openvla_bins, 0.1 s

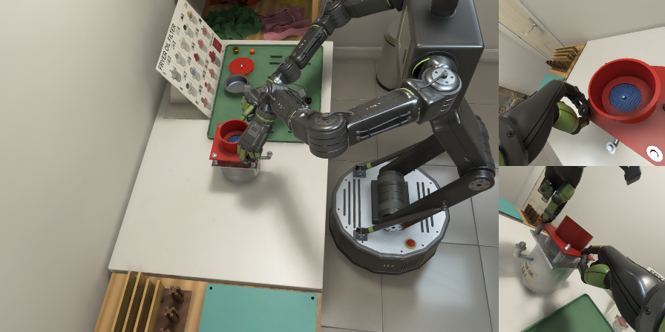R 0 -153 1587, -38 78 50, -70 11 -71, 0, tips 33 78 94, 28 110 121, 6 40 64, -10 38 58, -22 38 55. L 9 -38 1447, 10 57 81, 70 -62 36, 18, tips 16 -32 123, 24 -66 125, 5 -66 124, -10 -40 61, -21 -40 55. Base. Camera 2087, -9 -57 -82

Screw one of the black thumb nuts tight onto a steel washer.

128 128 128 128 128 128 0 128 128 128 128 128 128 128 128 128 128 128 128 128 128 128 128 128 128 133 151 162 10 127 137 133 129 122 130 128 123 130 128 128 128 128 128 128 128 128 128
